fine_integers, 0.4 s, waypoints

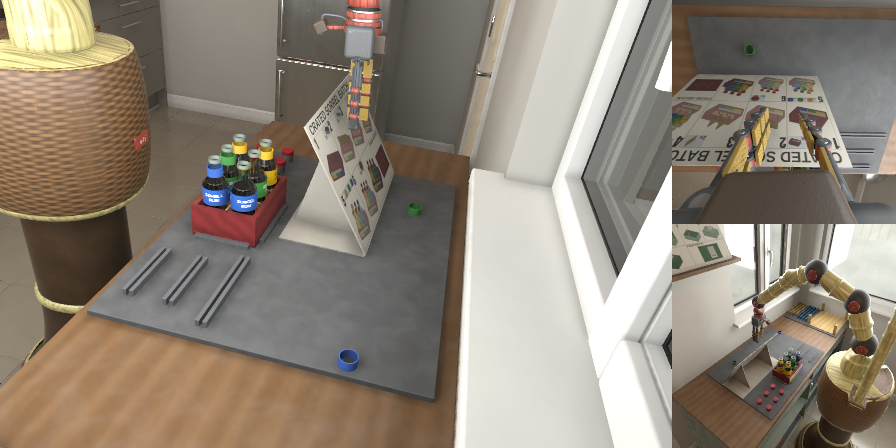R 681 -10 275, 4 0 -100, -4 -100 0, 48. Base. Camera 747 -1034 649, -7 84 -53, 99 14 9
68137,-1046,27504,31379,-704,630,4834,0,0,0

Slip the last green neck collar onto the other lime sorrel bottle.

77638,4424,16196,31412,-253,1337,4837,3,1,1
